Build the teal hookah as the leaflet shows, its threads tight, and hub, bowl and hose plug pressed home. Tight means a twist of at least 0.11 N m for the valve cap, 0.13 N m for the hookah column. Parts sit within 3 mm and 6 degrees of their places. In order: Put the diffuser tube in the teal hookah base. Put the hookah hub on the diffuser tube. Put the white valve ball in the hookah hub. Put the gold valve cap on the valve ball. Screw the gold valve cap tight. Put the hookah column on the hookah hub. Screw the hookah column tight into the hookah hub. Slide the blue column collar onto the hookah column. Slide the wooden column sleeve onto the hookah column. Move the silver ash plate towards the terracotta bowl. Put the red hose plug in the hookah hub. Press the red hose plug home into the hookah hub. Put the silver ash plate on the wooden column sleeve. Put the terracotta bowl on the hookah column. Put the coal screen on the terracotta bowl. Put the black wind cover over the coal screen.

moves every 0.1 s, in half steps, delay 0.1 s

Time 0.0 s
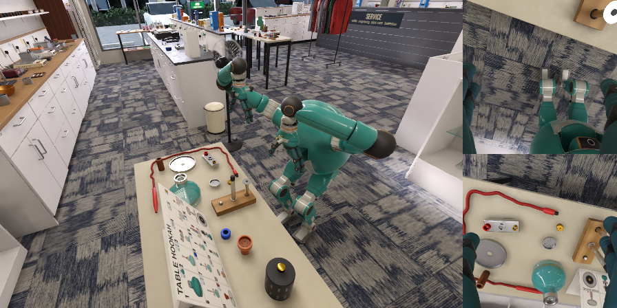C536 R503625506501600501562500422126t500425646i512574647m488574647e483602568 L546640428500600501437500578126t500575645i512426647m488426647e611604401

hold
R500496500 L500496500
R502488500e504488502 L500488500e492504495
R502478500e506476505 L502478502e489502493
R502468500e506466505 L502470500e490490495
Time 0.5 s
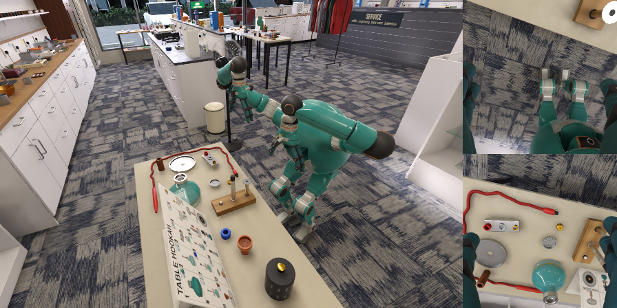C536 R503622507500600501562500422126t500425646i512574647m488574647e484599569 L546638428500600501438500578126t500575645i512426647m488426647e610605400

R500460502e506460503 L502460500e492480497
R500452502e508454503 L500450500e490474501
R500444500500500502500e510452499 L500444500e488472503
R500450500e508456499 L500450500e492472503
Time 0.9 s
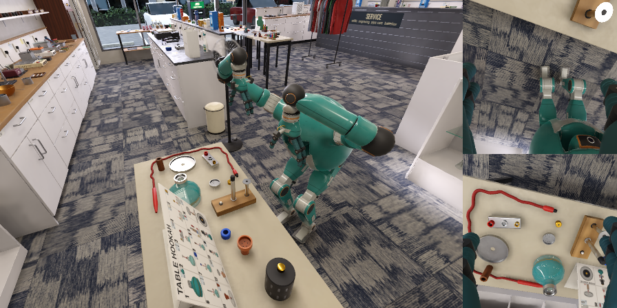C536 R503612507500600501562500422126t500425646i512574647m488574647e485590569 L546627428500600501438500578126t500575645i512426647m488426647e608599400

R500456500e506460501 L500458500e496470502
R500460500e506458505 L500460500e498466502
R500454500e508454503 L500454500500500502500e498464504
R500456500e508456503 L500456500e498464504
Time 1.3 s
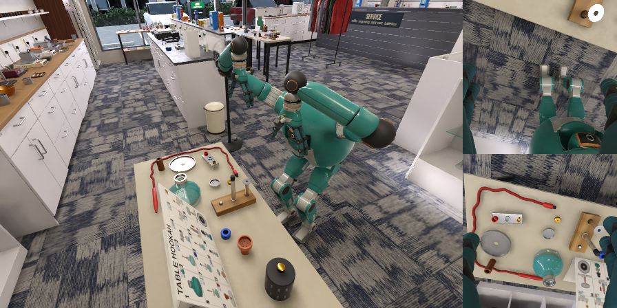C536 R503602507500600500562501422126t500425646i512574647m488574647e487580569 L546617428500600501438499578126t500575645i512426647m488426647e607592401

R502456500e506458503 L500456502e498464504
R502456500e506456503 L500456502e497462506
R500458500e506456505 L500458500498500500500e499460506
R500454500498500500500e508456503 L502454500e499458506
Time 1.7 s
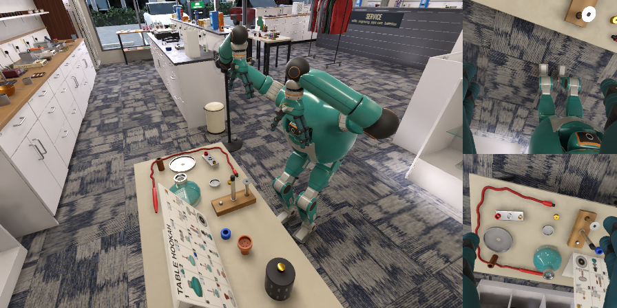C536 R504592507500600501562501422126t500425646i512574647m488574647e488571570 L546608428499600500438500578126t500575645i512426647m488426647e607584402

R502454500e508458503 L502454500e501460506
R502460502e506460503 L500460500e503462506
R500462502500500502500e506460503 L500462500e503462506
R500456500e510456503 L500456500e505458509
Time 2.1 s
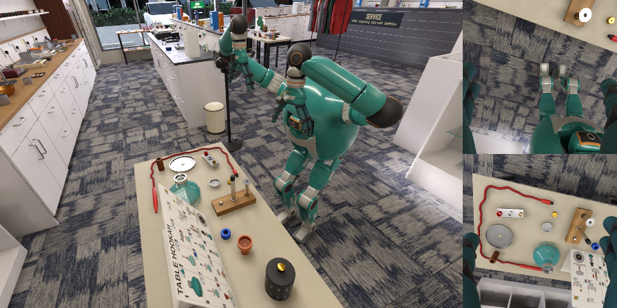C536 R504583507499600500562500422126t500425646i512574647m488574647e490562570 L546599428499600500438500578126t500575645i512426647m488426647e607575403

R502460500e508458503 L502460500e505460509
R502458500e510456503 L502458502e507458511
R500460500e510458503 L500460500e507458511
R498460500e512460503 L500460500e507460513
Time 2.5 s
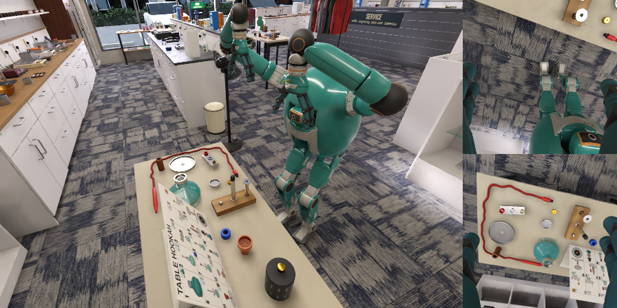C536 R504574507499600500562500422126t500425646i512574647m488574647e492552571 L547589428499600500438500578126t500575645i512426647m488426647e608566406

R498468500e512466501 L498468500e507466515
R496478498e510470501 L498478498e503474512
R496486498502500498500e514470505 L496488498502500498500e507478513
R496498496 L496500498e503490508
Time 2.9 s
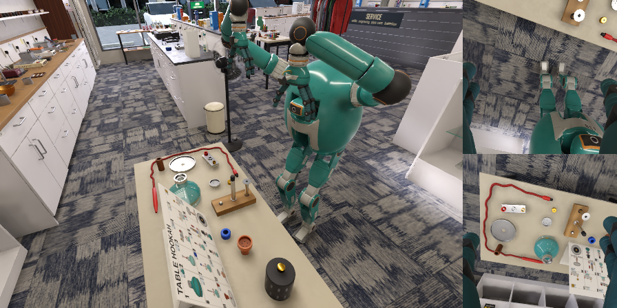C536 R504568507500600500562500422126t500425646i512574647m488574647e495545572 L546584428500600500438500578126t500575645i512426647m488426647e610559409

R496506496 L498508498
R496504498 L498506498
hold
hold
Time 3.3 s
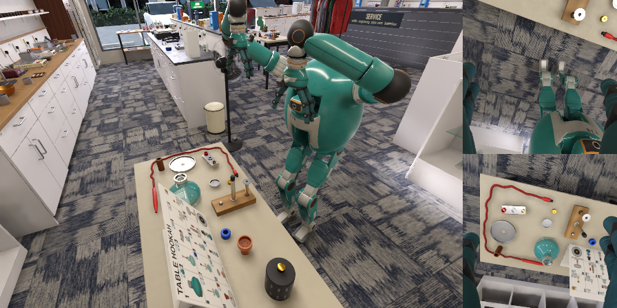C536 R503570506500600501562501422126t500425646i512574647m488574647e495545572 L546586428501600501438500578126t500575645i512426647m488426647e609560409

hold
B504502498
B512505493
B523510487
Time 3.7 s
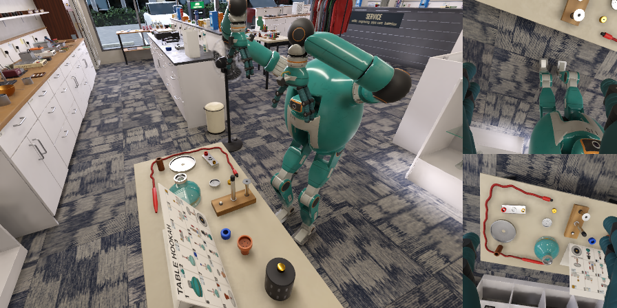C536 R502569506500600500562500421126t500425646i512574647m488574647e494545571 L544585427500600500438500579126t500575645i512426647m488426647e607560407

B535515481
B545519476
B552522472
B556524469
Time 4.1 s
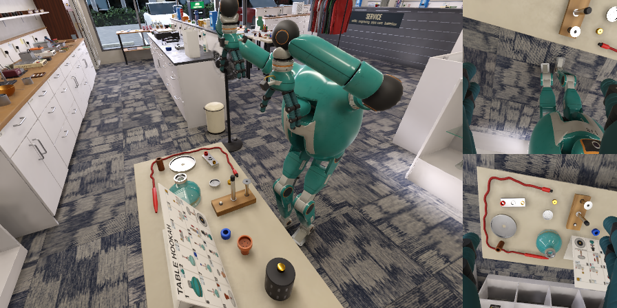C536 R491569496500600501556500417126t500425646i512574647m488574647e487545562 L528585414500600501444500583126t500575645i512426647m488426647e589560390

B559525467
B561525467
B560524468
B556523470
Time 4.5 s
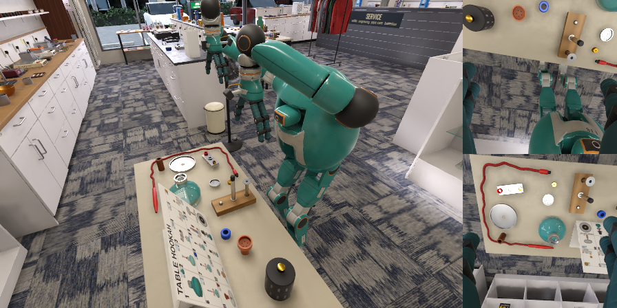C536 R474569483500600501548501412126t500425646i512574647m488574647e477545549 L502585398500600501452500588126t500575645i512426647m488426647e562560369

B550521472
L504496504500500500500 B541518477
B532514482
B522509488
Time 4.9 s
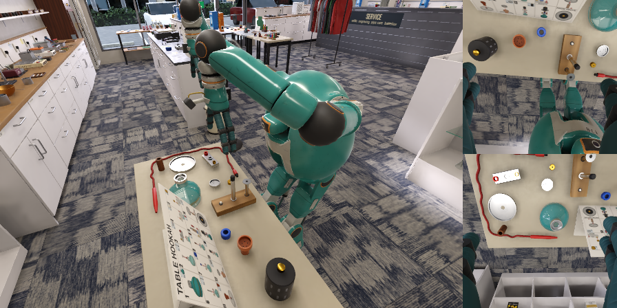C536 R460569475500600501542501409126t500425646i512574647m488574647e469545541 L483585388501600501459499591126t500575645i512426647m488426647e540560355

B511504494
hold
L506496505
hold
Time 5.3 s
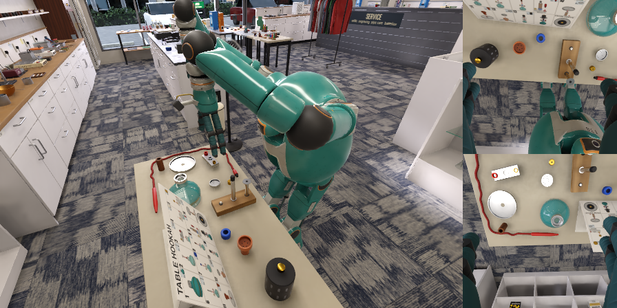C536 R459569475500600501541500409126t500425646i512574647m488574647e467545540 L480585388501600501460500591126t500575645i512426647m488426647e537560353

hold
hold
hold
hold
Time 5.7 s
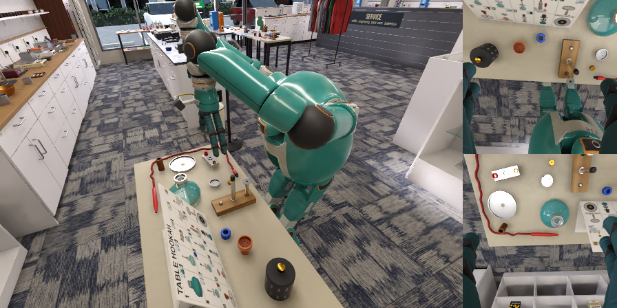C536 R458569474500600501541501409126t500425646i512574647m488574647e467545540 L480585388501600501459500591126t500575645i512426647m488426647e537560353

R511518495500498500500t500501500i500499500m500499500e502500504 L502500500
R520540486500494500500t500510500i500490500m500490500e509494511
R530562477500490500500t500512500i500488500m500488500e509492511
R539570474500490500500t500511500i500489500m500489500e502498502
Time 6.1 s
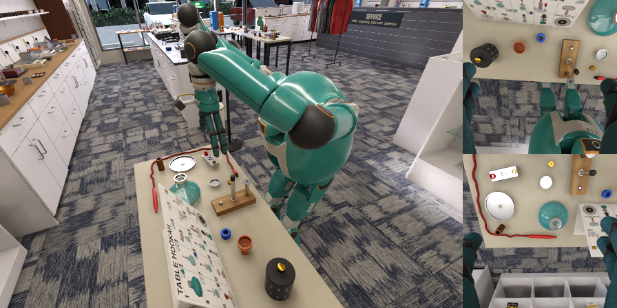C536 R462577472500600501544501410115t500433646i512565647m488565647e468543541 L480585388501600501459500591126t500575645i512426647m488426647e537560353

R541580474500490500500t500508499i500490499m500490499e492512499
R541580472498490500500t500506500i500489500m500489500e487516493
R541584472498490500500t500506500i500489500m500489500e486518484
R543580472498490500500t500506500i500488500m500488500e484520478
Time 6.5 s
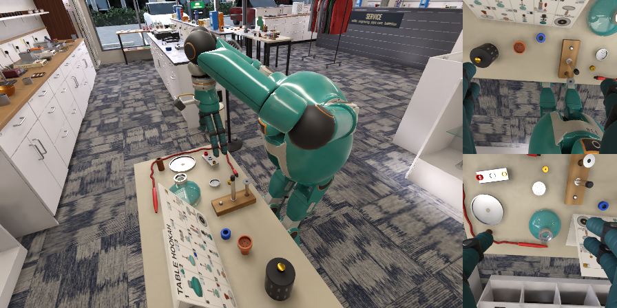C536 R471594466500600501551501414093t500442646i512553647m488553647e466546539 L480585388501600501459500591126t500575645i512426647m488426647e537560353

R543580472500490500500t500507500i500489500m500489500e477530473
R543578472500490500500t500508500i500489500m500489500
R541580472498492500500t500508500i500488500m500488500
R541584472498492498500t500509500i500495500m500495500
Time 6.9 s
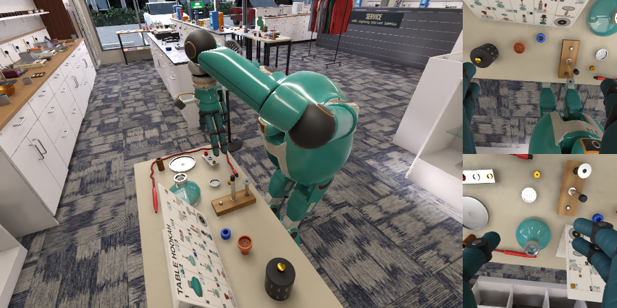C536 R481612460500600501556501417072t500451646i512540647m488540647e462552532 L480585388501600501459500591126t500575645i512426647m488426647e537560353

R543582472500492498500t500509500i500495500m500495500
R543580474500492500500t500509500i500497500m500497500e485526448
R543580474498492500500t500509500e490526445
R543580472498494500500t500508499i500491499m500491499
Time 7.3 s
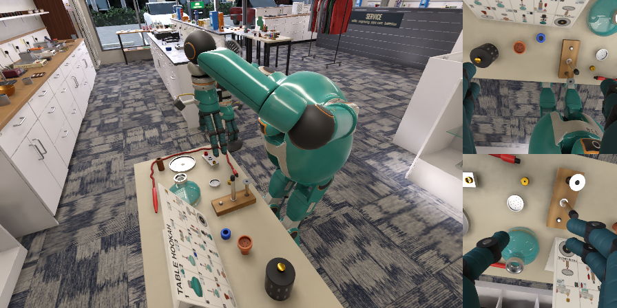C536 R490629455500600500561500421057t500461646i512535647m488535647e458559521 L480585388501600501459500591126t500575645i512426647m488426647e537560353

R543580472500494500500t500502500i500499500m500499500
R543582474500494500500t500501500
R543582474498494500500
R541580474498496500500i500502500m500502500
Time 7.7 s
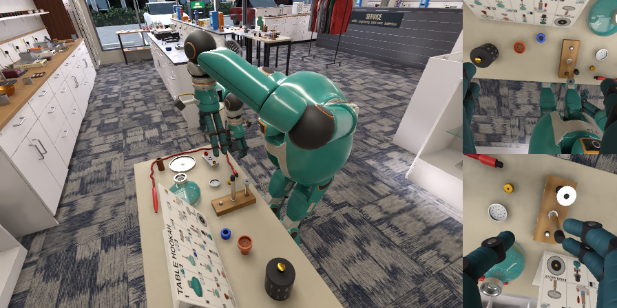C536 R499647449500600500565500424052t500464646i512533647m488533647e457568507 L480585388501600501459500591126t500575645i512426647m488426647e537560353

R539576474500496500500
R536570478500496500500
R530554481e508532457
R521538488498498500500
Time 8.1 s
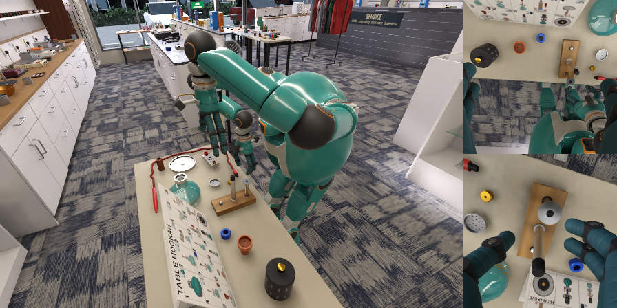C536 R507662444500600500567500425052t500465646i512534647m488534647e458578495 L480585388501600501459500591126t500575645i512426647m488426647e537560353

R511518495
R502506498
hold
hold
R500518500
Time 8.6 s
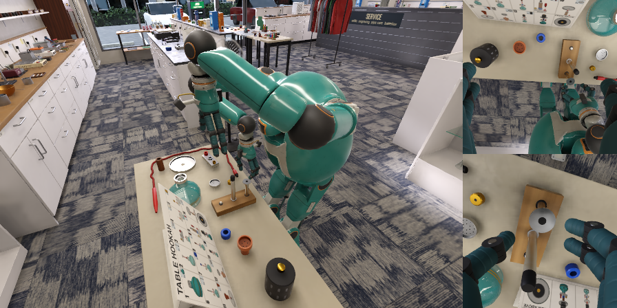C536 R508664443500600500567500426052t500465646i512534647m488534647e459580493 L480585388501600501459500591126t500575645i512426647m488426647e537560353

R500540500
R500556498
R500560498
R500554500
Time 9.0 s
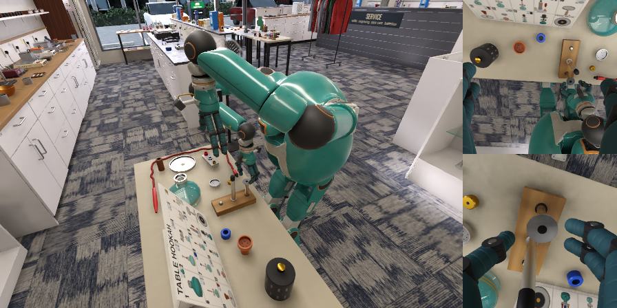C536 R508675443500600500567500426052t500465646i512534647m488534647e459588491 L480585388501600501459500591126t500575645i512426647m488426647e537560353

R500544500
R500534500
R500526500
R500514502
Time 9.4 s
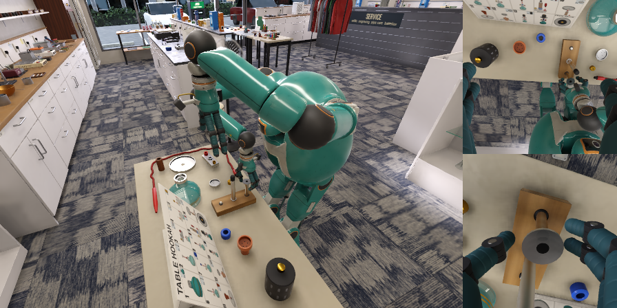C536 R508683443500600500567500426052t500465646i512534647m488534647e459593490 L480585388501600501459500591126t500575645i512426647m488426647e537560353

R500504500
hold
Rt500504500i500496500m500496500
Rt500505500i500495500m500495500
Rt500505500i500495500m500495500
Rt500505500i500495500m500495500
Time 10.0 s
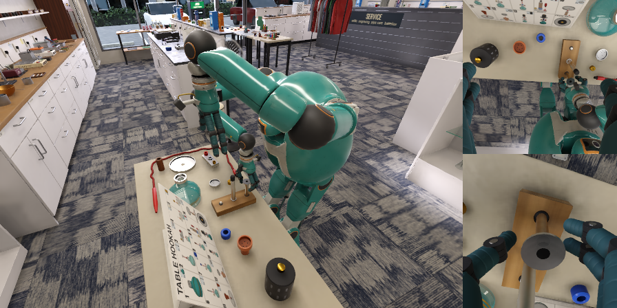C536 R508683443500600500567500426046t500468646i512531647m488531647e459594490 L480585388501600501459500591126t500575645i512426647m488426647e537560353

Rt500506500i500494500m500494500
Rt500506500
Rt500506500i500494500m500494500
Rt500506500i500494500m500494500
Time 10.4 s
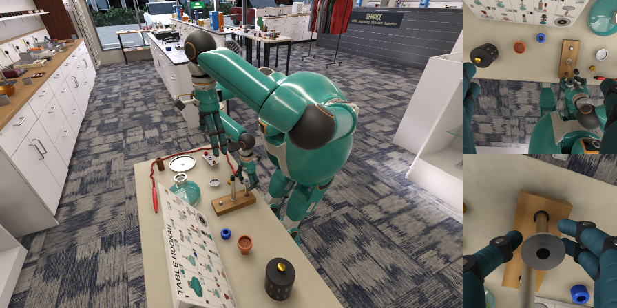C536 R508683443500600500567500426033t500474646i512525647m488525647e459594490 L480585388501600501459500591126t500575645i512426647m488426647e537560353

Rt500506500i500494500m500494500
Rt500506500i500494500m500494500
Rt500506500i500494500m500494500
Rt500506500i500494500m500494500
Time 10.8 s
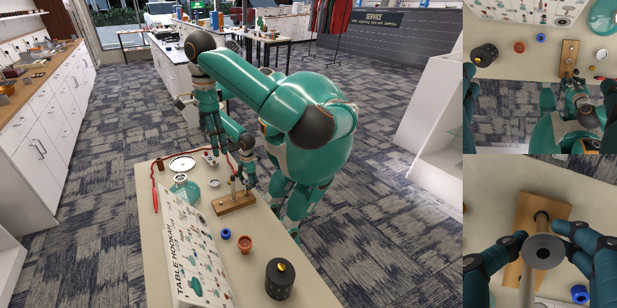C536 R508683443500600500567500426020t500481646i512518647m488518647e459594490 L480585388501600501459500591126t500575645i512426647m488426647e537560353

Rt500506500i500494500m500494500
Rt500506500i500494500m500494500
Rt500506500i500494500m500494500
Rt500501499i500499499m500498499
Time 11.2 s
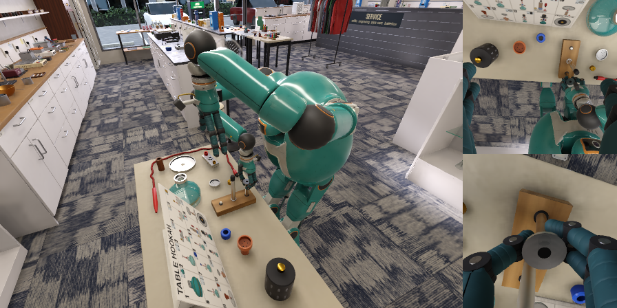C536 R508683443500600500567500426008t500487646i512512647m488513647e459594490 L480585388501600501459500591126t500575645i512426647m488426647e537560353

Rt500505497i500496498m500495497
R500500500502500500500t500510495i500492496m500491496
Rt500514494i500490496m500489496
R500500500
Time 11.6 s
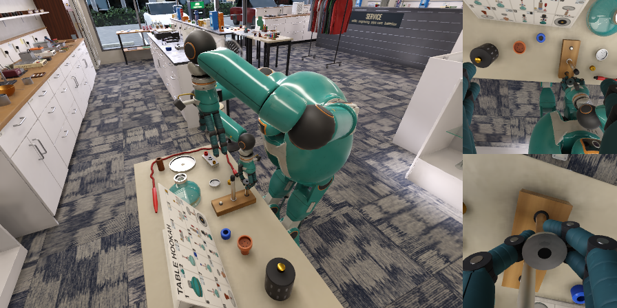C536 R509683443500600500567500426005t500489645i512511646m488512647e459594490 L480585388501600501459500591126t500575645i512426647m488426647e537560353

Rt500512495m500489496
Rm500488495
hold
R500496500
R500480500
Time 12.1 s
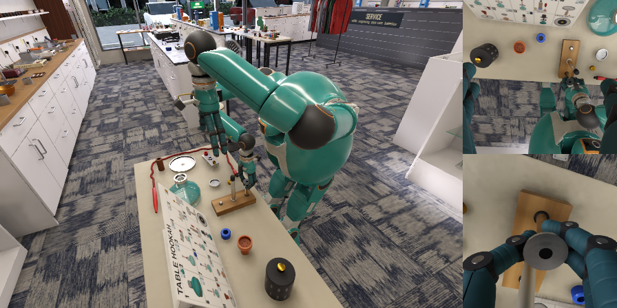C536 R509683443500600500567500426004t500490645i512510646m488512647e459594490 L480585388501600501459500591126t500575645i512426647m488426647e537560353

R498464500
R498452504e497458506
R495444510
R478436522
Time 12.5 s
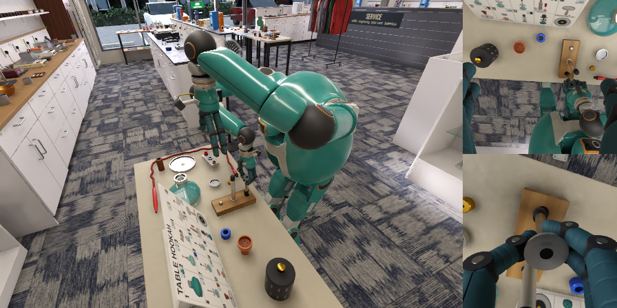C536 R508673444500600500567500426004t500490645i512510646m488512647e459586492 L480585388500600501459500591126t500575645i512426647m488426647e537560353

R458434538500498500500
R441436546
R431442549
R421450544
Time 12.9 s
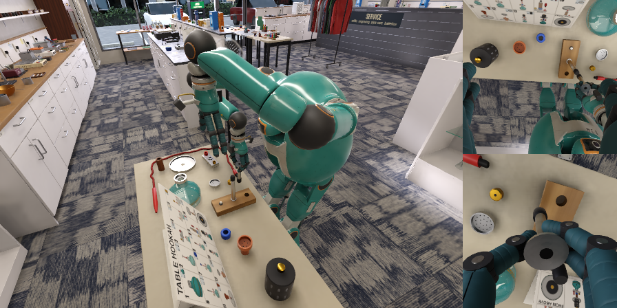C536 R496660453500600500568500426004t500490645i512510646m488512647e455575509 L480585388501600501459499591126t500575645i512426647m488426647e537560353

R416454540
R410458533
R405460522500498502500
R402464512e507482547
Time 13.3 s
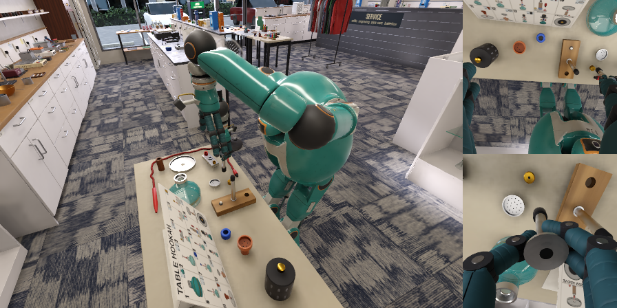C536 R477651460500600499568500427004t500490645i512510646m488512647e455569528 L480585388501600501459499591126t500575645i512426647m488426647e537560353

R401468504e507484529
R402472492
R401474482 L500498500
R405482470500498500500
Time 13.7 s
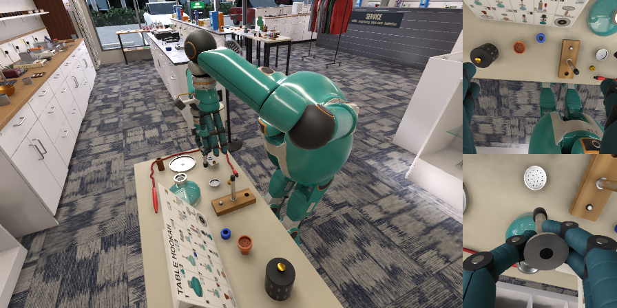C536 R456644458500600500568500427004t500490645i512510646m488512647e456568531 L480585388500600501459500591126t500575645i512426647m488426647e537560353

R408484460500498502500
R412490453e496508445
R423496450e496510437
R442502456500498502500e498512445 L500500500
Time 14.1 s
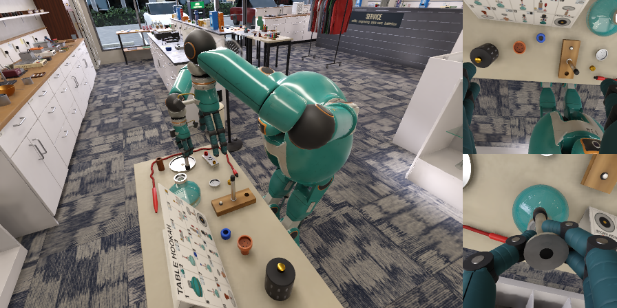C536 R437642448500600499569500428004t500490645i512510646m488512647e455570520 L480585388500600501459500591126t500575645i512426647m488426647e537560353

R463510468
R480506484
hold
R500500500
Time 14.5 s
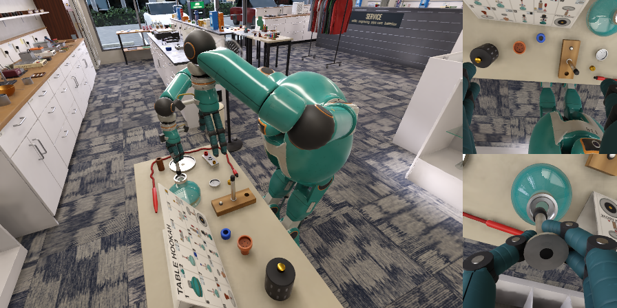C536 R432643444500600500570500428004t500490645i512510646m488512647e455572515 L480585388501600501460500591126t500575645i512426647m488426647e537560353

hold
hold
R500508500496500498500
R502514500492500495500
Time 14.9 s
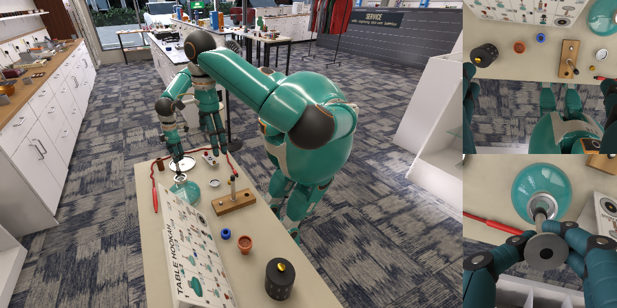C536 R432644444500600498570499428004t500490645i512510646m488512647e454573515 L480585388501600501459500591126t500575645i512426647m488426647e537560353

R502520500492500495500
R500520500
R500522500
R500524500
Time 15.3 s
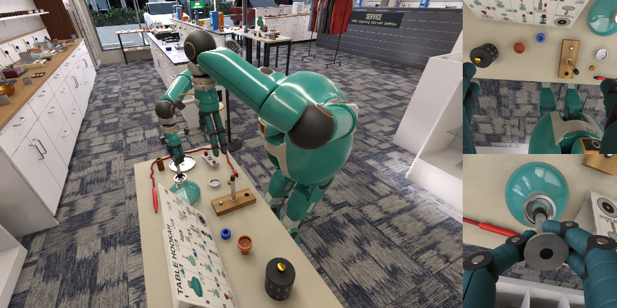C536 R432648444502600495570495428004t500490645i512510646m488512647e454576517 L480585388501600501459500591126t500575645i512426647m488426647e537560353

R500534500
R500546500
R500554500
R500554500e499522492
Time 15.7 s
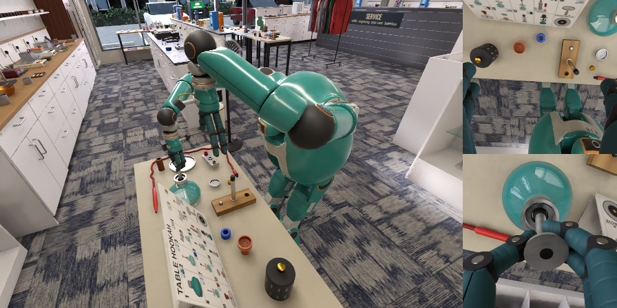C536 R432658444502600495570495428004t500490645i512510646m488512647e453581516 L480585388501600501459500591126t500575645i512426647m488426647e537560353

R500544500
R500528500
hold
R500504500
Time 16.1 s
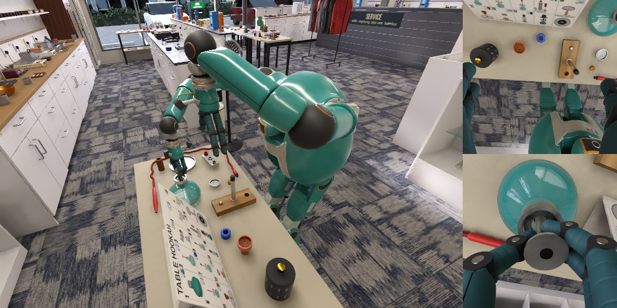C536 R433665444502600495570495428004t500490645i512510646m488512647e453584515 L480585388501600501459500591126t500575645i512426647m488426647e537560353

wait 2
Rt500508496i500494498m500491496
Rt500503499i500498499m500497499
Rt500499500i500501500m500501500
Rt500498500i500502500m500502500
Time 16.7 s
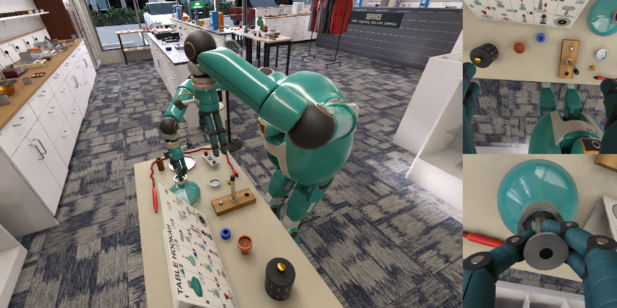C536 R432664444502600495570495428006t500489645i512511646m488513647e453584515 L480585388501600501459500591126t500575645i512426647m488426647e537560353

Rt500497500i500503500m500503500
Rt500496500i500504500m500504500
Rt500486500i500514500m500512500
Rt500480500i500519500m500518499
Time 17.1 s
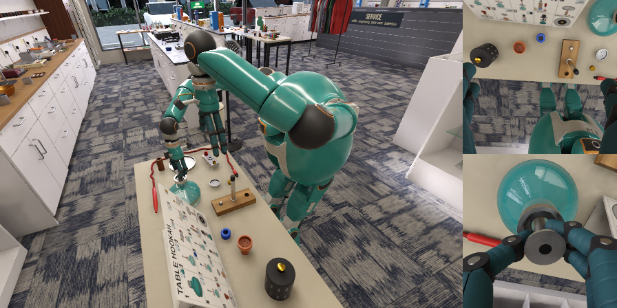C536 R432664444502600495570495428017t500483646i512516646m488518647e453584515 L480585388501600501459500591126t500575645i512426647m488426647e537560353

Rt500484500i500516500m500514499
Rt500492500i500509500
Rm500502500
hold
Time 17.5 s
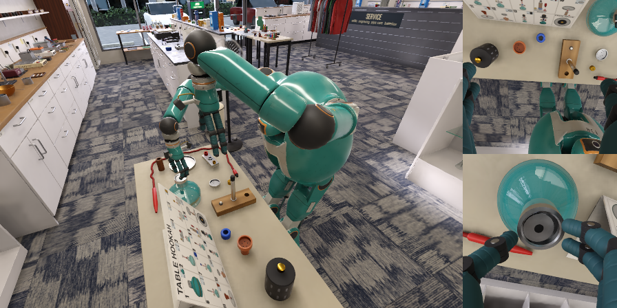C536 R432664444502600495570495428047t500468646i512531647m488532646e453584515 L480585388501600501459500591126t500575645i512426647m488426647e537560353

hold
hold
hold
hold
R500484502500498500500t500492500i500508500m500508500
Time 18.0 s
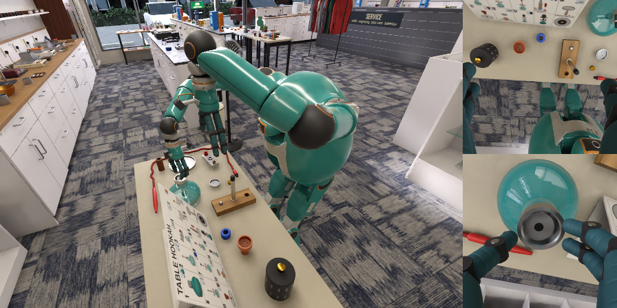C536 R432664444502600495570495428047t500467646i512531647m488532646e453584515 L480585388501600501459500591126t500575645i512426647m488426647e537560353

R501470508500492500500t500491500
R505472527500480502500
R511488545502470502500i500504500
R516500556502464502500i500502500
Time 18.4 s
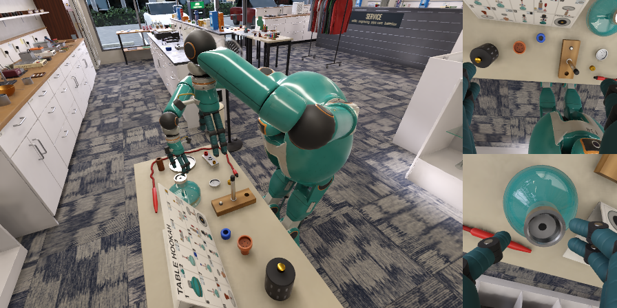C536 R434660449501600496579496438063t500459646i512539647m488539646e453581521 L480585388501600501459499591126t500575645i512426647m488426647e537560353

R518506560502462502500m500501500
R518512564502460502500
R520514564502460502500e508492559
R521518567502462500500e510492557
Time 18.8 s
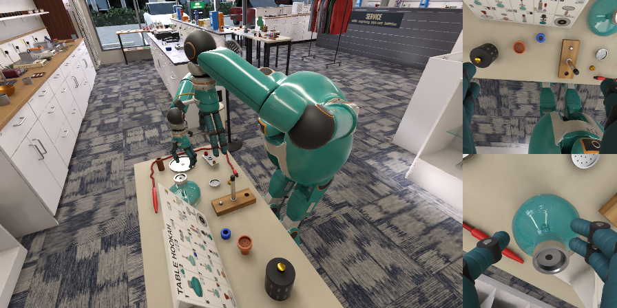C536 R437662463501600497593498464064t500459646i512540647m488540646e454580534 L480585388501600501459499591126t500575645i512426647m488426647e537560353

R521518569502462500500
R523522569502462500500
R523522571502462502500
R525524573502462502500
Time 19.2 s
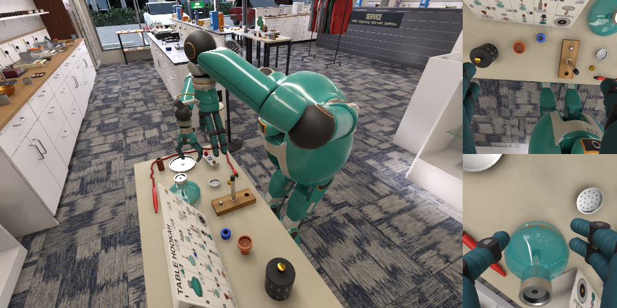C536 R442666478500600498600499491064t500459646i512540647m488540646e457580547 L480585388501600501459499591126t500575645i512426647m488426647e537560353

R527524573502462500500
R528526577502460500500
R528526577502460500500
R530530581502462500500
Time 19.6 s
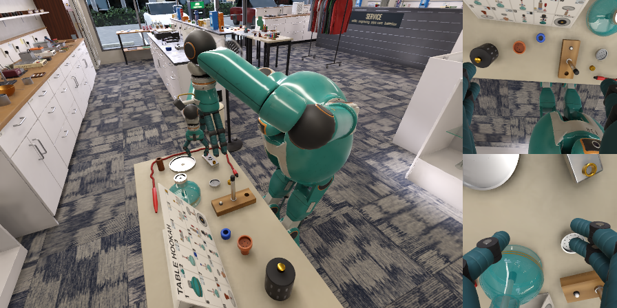C536 R448671494500600499598500521064t500459646i512540647m488540646e463580560 L480585388501600501459499591126t500575645i512426647m488426647e537560353

R532532584502462500500
R533532586502462500500
R534532584502464500500e539488550
R529526569500472500500e536488542
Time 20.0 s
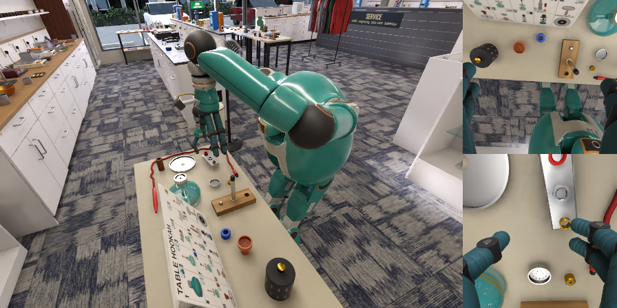C536 R455678512500600500588500547064t500459646i512540647m488540646e471579573 L480585388501600501459499591126t500575645i512426647m488426647e537560353

R521518548500478500500
R511508525
R505504509
hold
